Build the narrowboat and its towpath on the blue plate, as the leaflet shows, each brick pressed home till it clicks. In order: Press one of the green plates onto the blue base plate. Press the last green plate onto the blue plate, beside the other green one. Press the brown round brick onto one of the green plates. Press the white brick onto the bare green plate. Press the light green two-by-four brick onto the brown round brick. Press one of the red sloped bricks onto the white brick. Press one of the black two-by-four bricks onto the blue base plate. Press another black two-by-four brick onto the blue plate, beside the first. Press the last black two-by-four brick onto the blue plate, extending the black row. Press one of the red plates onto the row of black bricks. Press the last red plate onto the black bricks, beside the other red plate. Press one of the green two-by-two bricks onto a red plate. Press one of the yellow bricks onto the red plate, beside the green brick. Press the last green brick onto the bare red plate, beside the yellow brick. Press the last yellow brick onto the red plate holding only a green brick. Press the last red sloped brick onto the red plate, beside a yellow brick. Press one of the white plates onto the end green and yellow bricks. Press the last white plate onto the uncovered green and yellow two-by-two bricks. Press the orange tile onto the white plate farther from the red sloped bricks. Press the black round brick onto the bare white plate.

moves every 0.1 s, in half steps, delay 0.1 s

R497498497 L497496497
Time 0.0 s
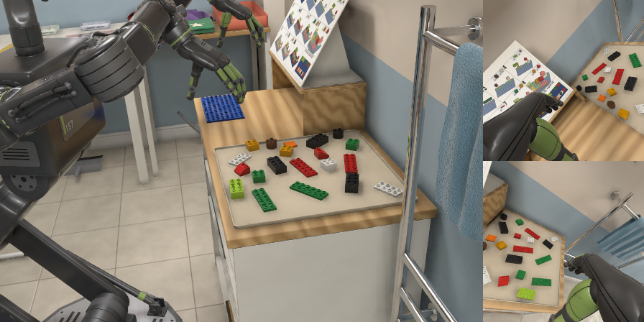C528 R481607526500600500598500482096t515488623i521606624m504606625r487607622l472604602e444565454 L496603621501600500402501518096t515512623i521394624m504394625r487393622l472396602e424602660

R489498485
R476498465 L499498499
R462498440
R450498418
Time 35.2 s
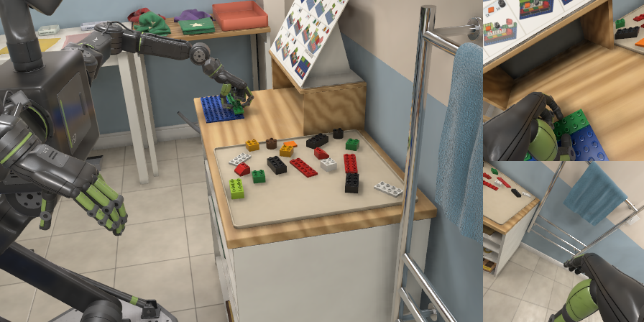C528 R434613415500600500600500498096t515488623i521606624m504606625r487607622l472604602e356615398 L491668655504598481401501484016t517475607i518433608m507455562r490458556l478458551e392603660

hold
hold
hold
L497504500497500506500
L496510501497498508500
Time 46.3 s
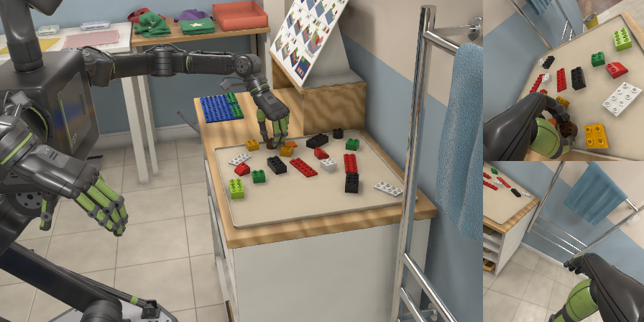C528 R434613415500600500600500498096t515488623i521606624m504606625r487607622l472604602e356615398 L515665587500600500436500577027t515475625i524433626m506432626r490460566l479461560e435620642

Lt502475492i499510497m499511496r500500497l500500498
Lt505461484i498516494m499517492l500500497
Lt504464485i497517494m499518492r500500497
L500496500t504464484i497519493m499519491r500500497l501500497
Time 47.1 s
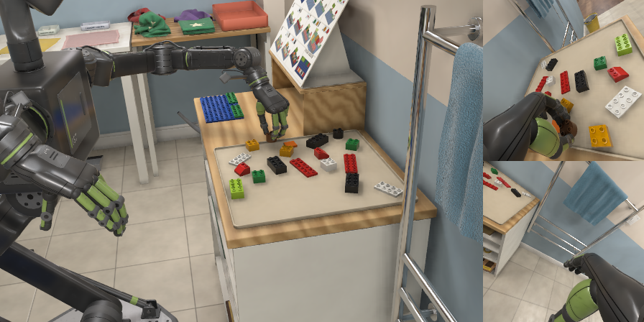C528 R434613415499600500600501498096t515488623i521606624m504606625r487607622l472604602e356615398 L514659588500600500436500577022t515471624i525434625m505434625r490460560l479460554e435618643

L474466594500478500500t505461481i496521492m500521490r500499498l500500498e444470543
L470486603500474500500t505460480l500499498
L469498606499470501500
L469500606499468501500r499499499l500499499
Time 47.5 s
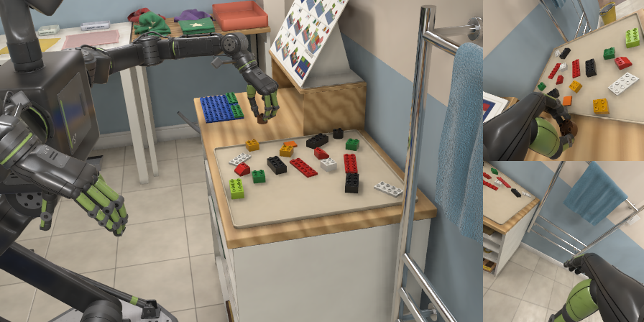C528 R434613415500600500600500498096t515488623i521606624m504606625r487607622l472604602e356615398 L508653608500600500423500564022t516471624i526435625m506434625r491459558l479460552e424613651

L469500606500466500500
L469500606501464499500
L471500605500462500500i495521492r500499499l500499499
L471498605500462500500
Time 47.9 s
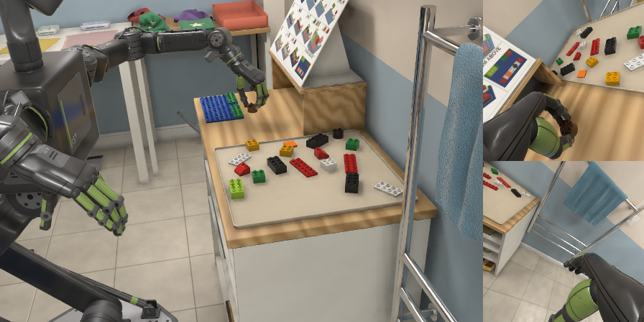C528 R434613415500600500600500498096t515488623i521606624m504606625r487607622l472604602e356615398 L501653634500600500408501539022t516471624i525435625m506433625r490458557l478459551e406608658

L471498605501462501500
L469500606501462501500
L471500605501464499500
L471500605501466499500
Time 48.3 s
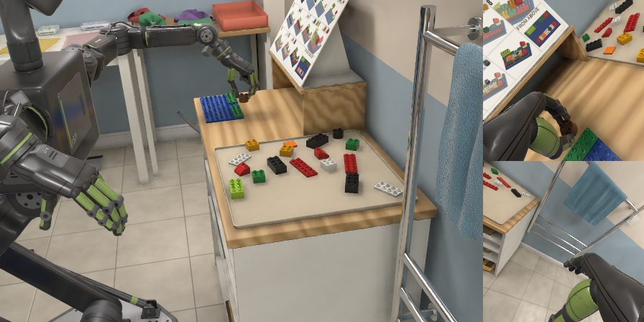C528 R434613415500600500600500498096t515488623i521606624m504606625r487607622l472604602e356615398 L495653654500600500401500515022t516471624i524434625m506434625r490458556l478458550e398605660

L470500603500468500500
L470500603501472501500
L471510599501476501500
L477522588500482500500
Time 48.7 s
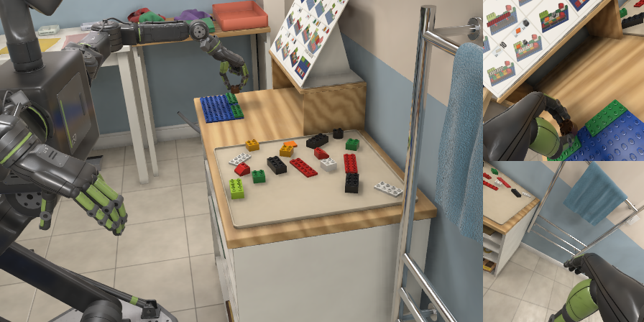C528 R434613415500600500600500498096t515488623i521606624m504606625r487607622l472604602e356615398 L488654676500600500400500493022t516471624i524434625m506434625r490458556l478458550e391602660

L484532560501490499500
L493536528503496500500
L498522507
hold
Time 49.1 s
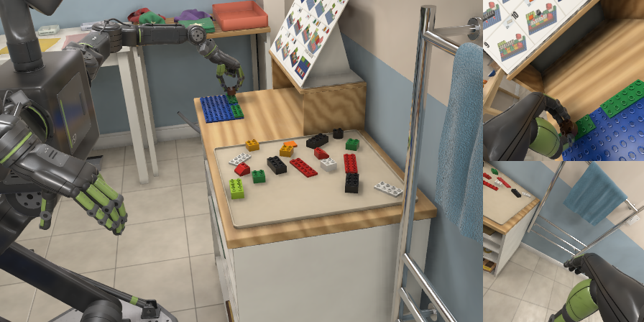C528 R434613415500600500600500498096t515488623i521606624m504606625r487607622l472604602e356615398 L485660687500600500401500486022t516471624i524434625m506434625r490458556l478458550e391602660

L501498499
hold
hold
L499502499501496499500
L496504498501492499500
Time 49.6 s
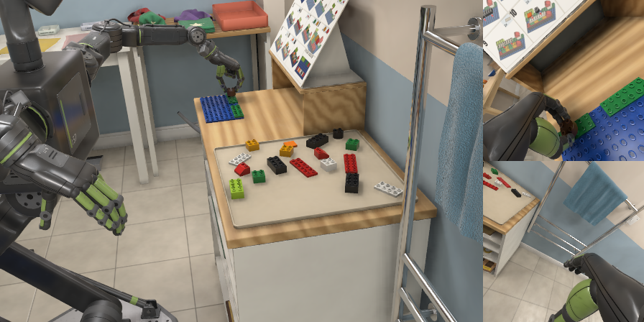C528 R434613415500600500600500498096t515488623i521606624m504606625r487607622l472604602e356615398 L485661688501600500401501486022t516471624i524435625m506434625r490458556l478458550e391602660

L499506501
L503508503
L506510503
L506508503t503461481r500499500
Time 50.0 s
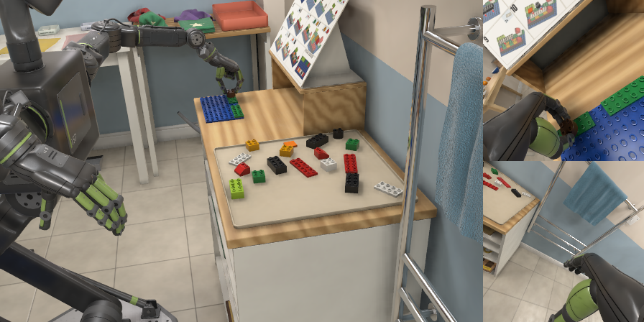C528 R434613415500600500600500498096t515488623i521606624m504606625r487607622l472604602e356615398 L485662688501600501402501483022t517471624i524435625m506434625r490458556l478458550e391602660

L501498499
hold
hold
hold
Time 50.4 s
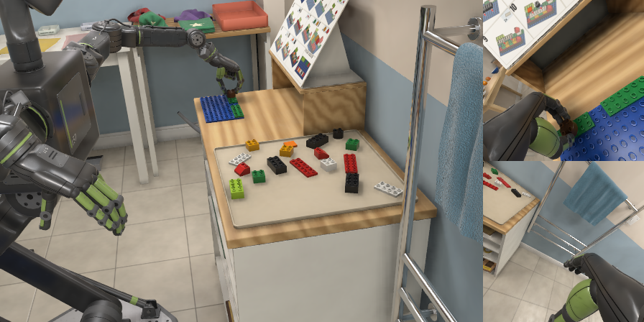C528 R434613415500600500600500498096t515488623i521606624m504606625r487607622l472604602e356615398 L485662688501600501402501483022t516471624i524434625m506434625r490457556l478458550e391602660

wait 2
L503502500
L504504502
L500504500
L497504500
L497504497
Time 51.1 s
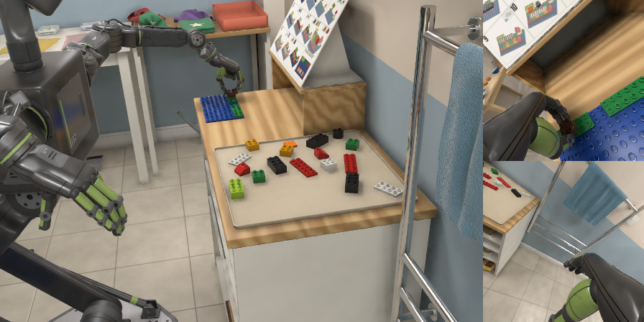C528 R434613415500600500600500498096t515488623i521606624m504606625r487607622l472604602e356615398 L485663688502600501402502483023t516471624i524434625m506434625r490457556l478458550e391602660

L500504494
L503506494
L506506497
L504512499500500500500
